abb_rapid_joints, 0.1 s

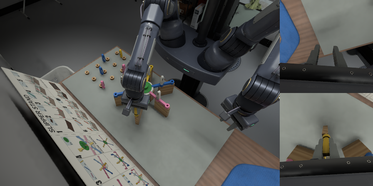R joints -35 69 -19 54 0 67 -2, 577 58 138, 0 0 -100, 48 -88 0, 12. L joints 15 14 -6 105 -21 56 -34, 395 379 209, 0 0 -100, -40 -92 0, 32. Torso joints 534. Base. Camera 814 332 817, -39 -41 -83, -70 71 -2
T_ROB_R: MoveAbsJ [-35.2,68.8,-18.9,54.2,-0.5,67.3,-2.0], vmax, fine, tool0;
T_ROB_R: g_MoveTo 11.9;
T_ROB_L: MoveAbsJ [15.2,13.6,-5.8,104.7,-20.9,56.2,-33.7], vmax, fine, tool0;
T_ROB_L: g_MoveTo 32.4;
Set_torso [534.3];
Set_base [0.0,0.0,0.0];

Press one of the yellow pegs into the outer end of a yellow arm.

T_ROB_R: MoveAbsJ [-35.2,68.8,-18.9,54.2,-0.5,67.3,-2.1], vmax, fine, tool0;
T_ROB_R: g_MoveTo 31.9;
